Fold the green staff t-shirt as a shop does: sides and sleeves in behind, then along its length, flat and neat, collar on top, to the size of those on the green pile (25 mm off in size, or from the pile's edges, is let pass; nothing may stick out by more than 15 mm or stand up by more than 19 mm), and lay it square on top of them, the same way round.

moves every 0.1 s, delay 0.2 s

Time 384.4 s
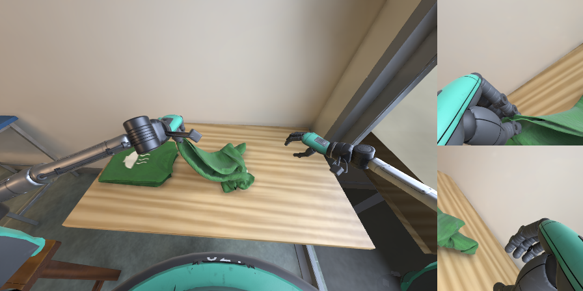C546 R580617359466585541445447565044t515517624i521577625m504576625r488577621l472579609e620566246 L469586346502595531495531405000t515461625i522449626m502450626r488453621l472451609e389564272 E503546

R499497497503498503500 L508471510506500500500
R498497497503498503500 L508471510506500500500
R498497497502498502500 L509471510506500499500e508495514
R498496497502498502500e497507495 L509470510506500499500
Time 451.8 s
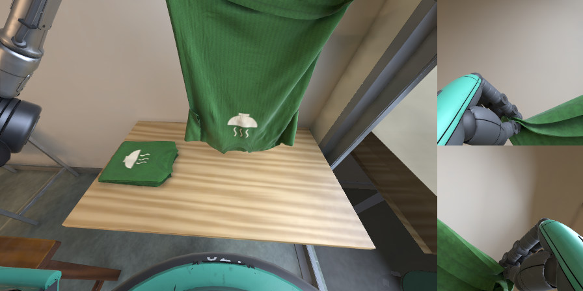C546 R576494375505550587503413550000t511543623i522547625m504553628r488547622l472549610e617544269 L472483381505550586497586450000t514460625i522450626m505450626r488453621l472451609e408535299 E503546

hold
hold
hold
hold
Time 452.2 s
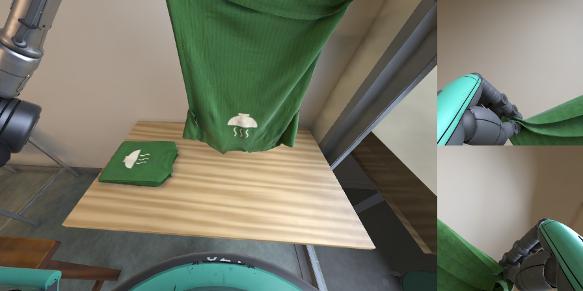C546 R576494375505550587503413550000t511543623i522547625m504553628r488547622l472549610e617544269 L472483381505550586497586450000t514460625i522450626m505450626r488453621l472451609e408535299 E503546

hold
hold
hold
hold
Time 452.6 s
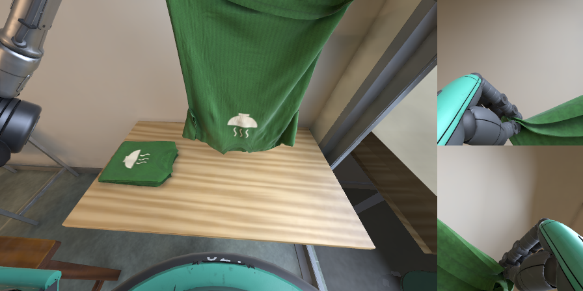C546 R576494375505550587503413550000t511543623i522547625m504553628r488547622l472549610e617544269 L472483381505550586497586450000t514460625i522450626m505450626r488453621l472451609e408535299 E503546

hold
hold
hold
hold
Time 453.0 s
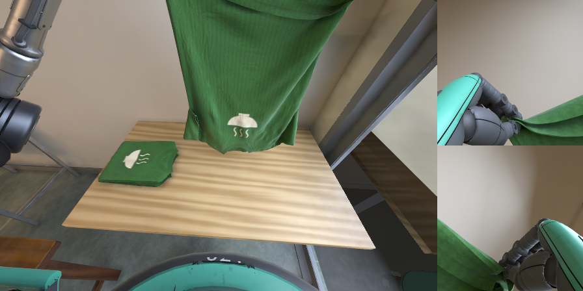C546 R576494375505550587503413550000t511543623i522547625m504553628r488547622l472549610e617544269 L472483381505550586497586450000t514460625i522450626m505450626r488453621l472451609e408535299 E503546

hold
hold
hold
B502496500
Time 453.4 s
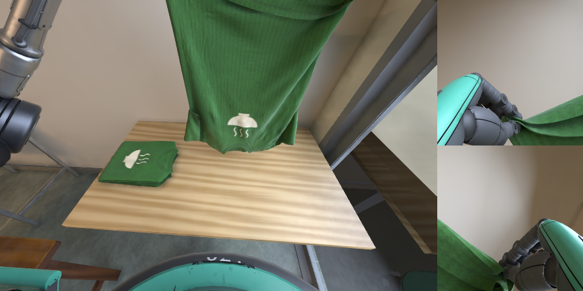C546 R576494375505550587503413550000t511543623i522547625m504553628r488547622l472549610e617544269 L472483381505550586497586450000t514460625i522450626m505450626r488453621l472451609e408535299 E503546

B506484499
B511470497
B514461496
B513463496
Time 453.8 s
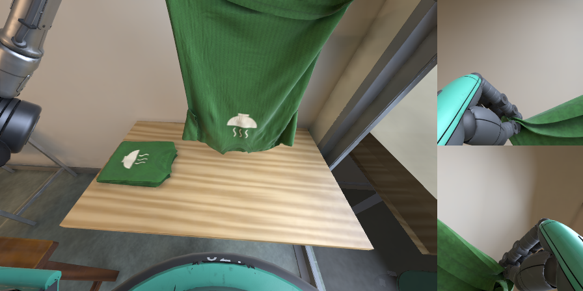C546 R576493375505550587502413550000t511543623i522547625m504553628r488547622l472549610e620544270 L471483381505550586498587450000t514460625i522450626m505450626r488453621l472451609e411535300 E503546

B509474498
hold
hold
hold
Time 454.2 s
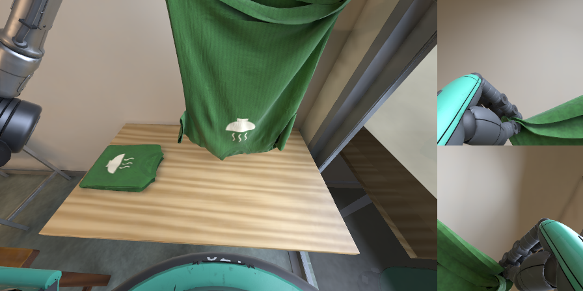C546 R576495375504550586504414550000t511543623i522547625m504553628r488547622l472549610e613544268 L472484381504551586496586449000t514460625i522450626m505450626r488453621l472451609e404535298 E503546

hold
hold
hold
hold
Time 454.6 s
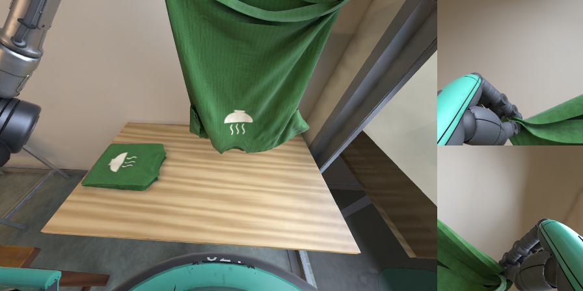C546 R576493375505550587503413550000t511543623i522547625m504553628r488547622l472549610e619544270 L471483381505550586498587450000t514460625i522450626m505450626r488453621l472451609e410535299 E503546

hold
R494497498500500499500
hold
R498499499500500500500 B500500500
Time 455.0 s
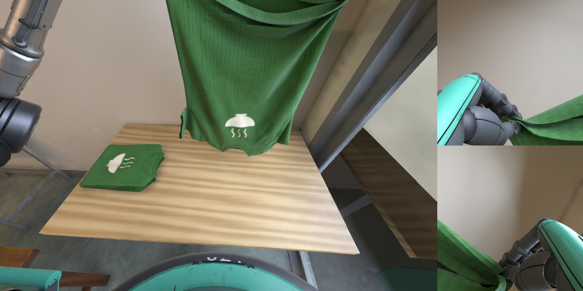C546 R576494375505550586503413550000t511543623i522547625m504553628r488547622l472549610e617544269 L472483381505550586497586450000t514460625i522450626m505450626r488453621l472451609e408535299 E503546

hold
hold
hold
hold
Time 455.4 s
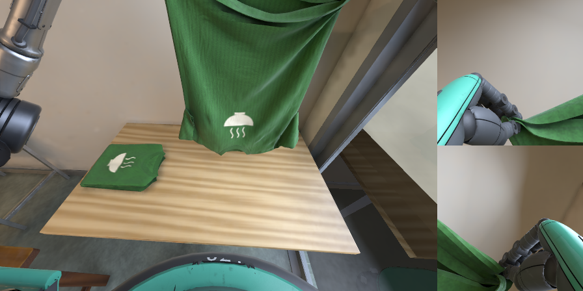C546 R576494375505550586503413550000t511543623i522547625m504553628r488547622l472549610e617544269 L471483381505550586497586450000t514460625i522450626m505450626r488453621l472451609e408535299 E503546

hold
hold
hold
hold
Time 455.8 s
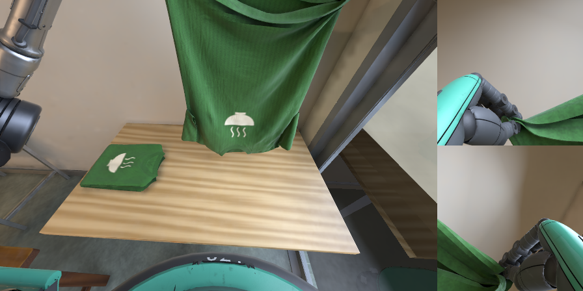C546 R576494375505550586503413550000t511543623i522547625m504553628r488547622l472549610e617544270 L472483381505550586497586450000t514460625i522450626m505450626r488453621l472451609e408535299 E503546

hold
hold
hold
hold
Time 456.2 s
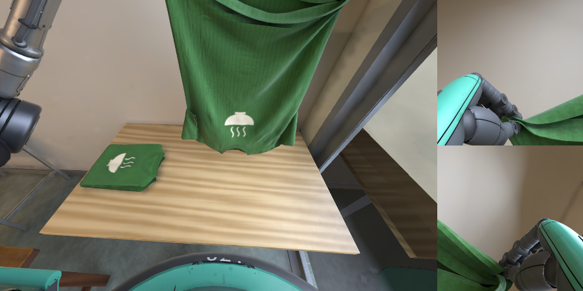C546 R576494375505550586503413550000t511543623i522547625m504553628r488547622l472549610e617544269 L472483381505550586497586450000t514460625i522450626m505450626r488453621l472451609e408535299 E503546

hold
hold
hold
hold
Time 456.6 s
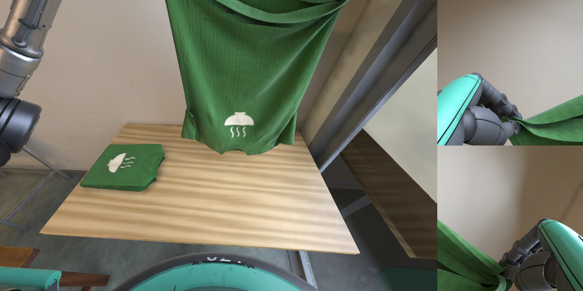C546 R576494375505550586503413550000t511543623i522547625m504553628r488547622l472549610e617544269 L472483381505550586497586450000t514460625i522450626m505450626r488453621l472451609e408535299 E503546

hold
hold
hold
hold
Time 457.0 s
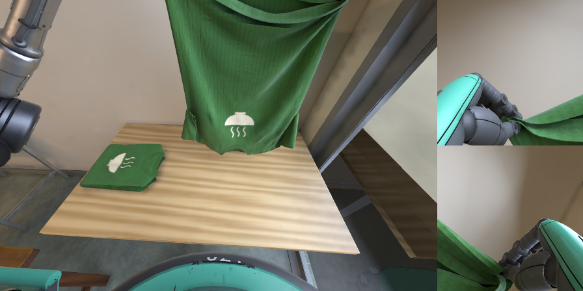C546 R576494375505550586503413550000t511543623i522547625m504553628r488547622l472549610e617544269 L472483381505550586497586450000t514460625i522450626m505450626r488453621l472451609e408535299 E503546

hold
hold
hold
hold
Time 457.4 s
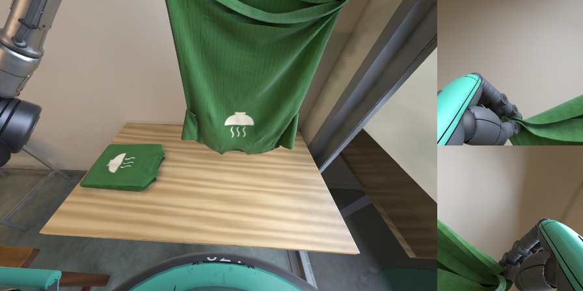C546 R576494375505550586503413550000t511543623i522547625m504553628r488547622l472549610e617544269 L472483381505550586497586450000t514460625i522450626m505450626r488453621l472451609e408535299 E503546

hold
hold
hold
hold
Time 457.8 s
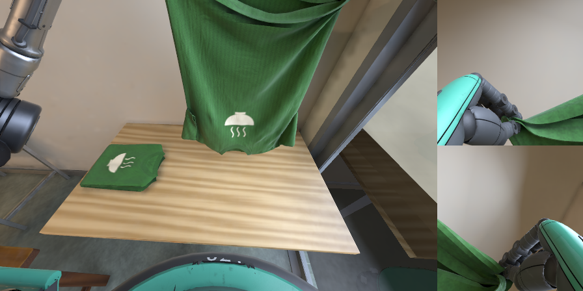C546 R576494375505550586503413550000t511543623i522547625m504553628r488547622l472549610e617544269 L472483381505550586497586450000t514460625i522450626m505450626r488453621l472451609e408535299 E503546

hold
hold
hold
hold
hold
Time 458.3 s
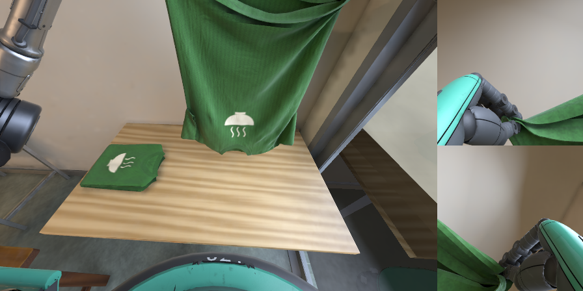C546 R576494375505550586503413550000t511543623i522547625m504553628r488547622l472549610e617544269 L472483381505550586497586450000t514460625i522450626m505450626r488453621l472451609e408535299 E503546

hold
hold
hold
hold
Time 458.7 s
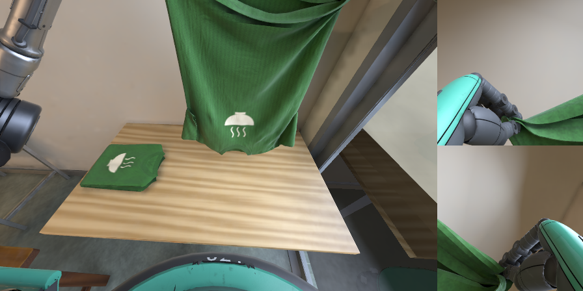C546 R576494375505550586503413550000t511543623i522547625m504553628r488547622l472549610e617544269 L472483381505550586497586450000t514460625i522450626m505450626r488453621l472451609e408535299 E503546

hold
hold
hold
hold
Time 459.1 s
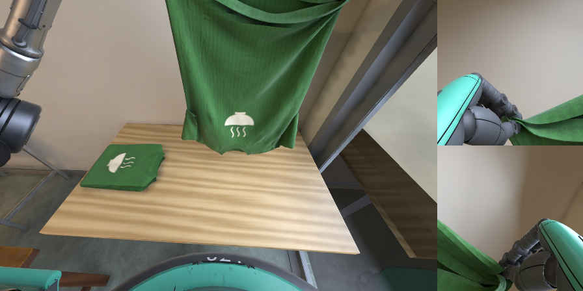C546 R576494375505550586503413550000t511543623i522547625m504553628r488547622l472549610e617544269 L472483381505550586497586450000t514460625i522450626m505450626r488453621l472451609e408535299 E503546

hold
hold
hold
hold
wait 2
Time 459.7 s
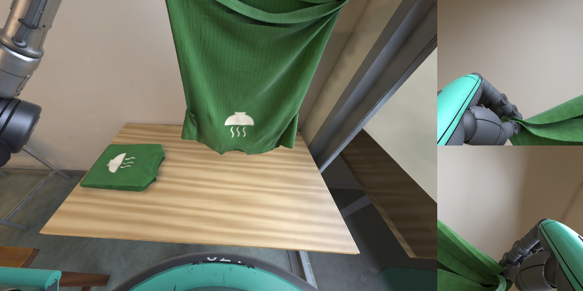C546 R576494375505550586503413550000t511543623i522547625m504553628r488547622l472549610e617544269 L472483381505550586497586450000t514460625i522450626m505450626r488453621l472451609e408535299 E503546

hold
hold
hold
hold
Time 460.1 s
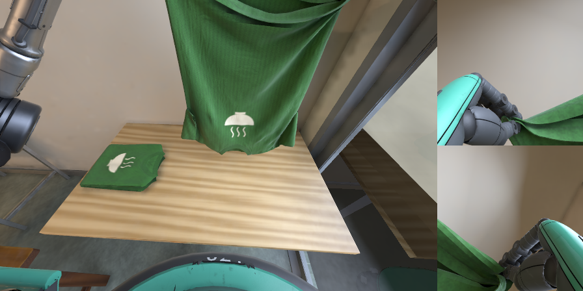C546 R576494375505550586503413550000t511543623i522547625m504553628r488547622l472549610e617544269 L472483381505550586497586450000t514460625i522450626m505450626r488453621l472451609e408535299 E503546

hold
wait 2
R498500514501500500500 L498500513501500500500
R496501528502500499500 L496500527502500500500
R494502537503499499500 L494502536503500500500
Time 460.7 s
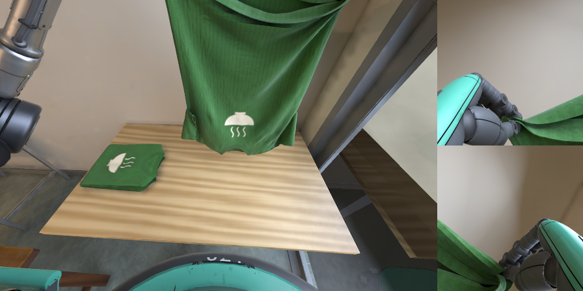C546 R576494375505550587503413550000t511543623i522547625m504553628r488546622l472549610e616544271 L471483381505550586497587450000t514460625i522450626m505450626r488453621l472451609e408535299 E503546

R495502537 L494502536
R495502535502500500500 L494502533503499499500
R496501531503500500500 L495500530503499499500
R497501528503500499500 L496501528503500500500
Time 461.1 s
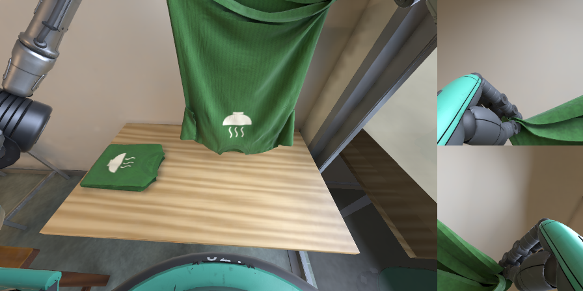C546 R574495390504548588502412548000t511543623i522547625m504553628r488546622l472549610e609545280 L469484395505548588497588452000t514460625i522450626m505450626r488453621l472451609e413536301 E503546

R498502527 L498500527e510497504
R499501527502500500500 L499502526502500500500e511495505
R500502526502500500500 L500502525502500500500e512495505
R501502525502500500500 L500502524502500500500
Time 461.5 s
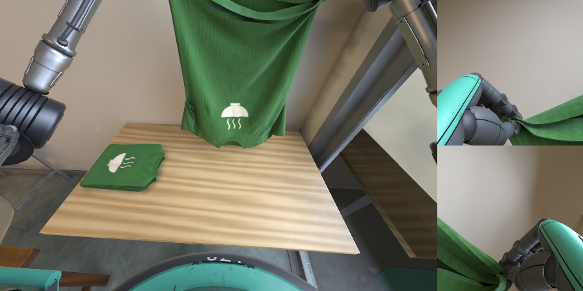C546 R573495402504545589502411545000t511543623i522547625m504553628r488546622l472549610e602545287 L468484407505545589498589455000t514460625i522450626m505450626r488453621l472451609e417535304 E503546

R501502524 L501501524
R502503524502500500500 L501503524
R502502524 L501503524502500500500
R501503524 L500502524
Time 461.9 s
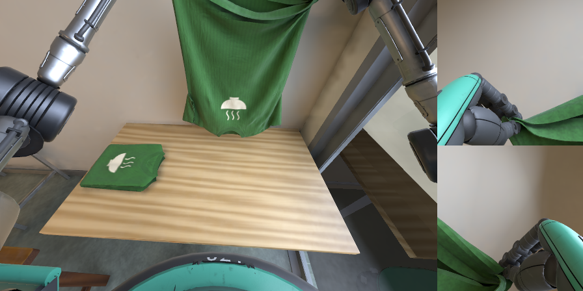C546 R573496413504544590502410544000t511543623i522547625m504553628r488546622l472549610e595543292 L469485418505544590498590456000t514460625i522450626m505450626r488453621l472451609e424532306 E503546

R501503524 L500503524
R501504523501500500500 L501503523
R501504521 L501504521501499500500
R501504519502501500500 L501504519
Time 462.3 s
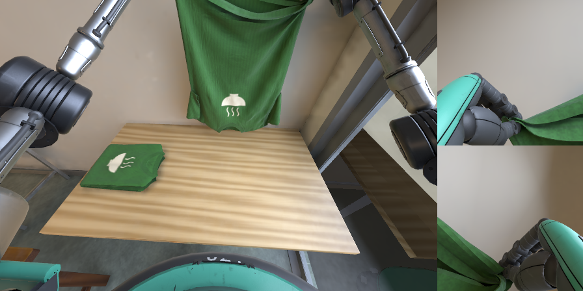C546 R574498423504543590502410543000t511543623i522547625m504553628r488546622l472549610e587538296 L469487428505542590498591458000t514460625i522450626m505450626r488453621l472451609e432529308 E503546

R501503517 L501504517502500500500
R501504514 L501504514
R501504511 L500505511
R501505508 L500505507
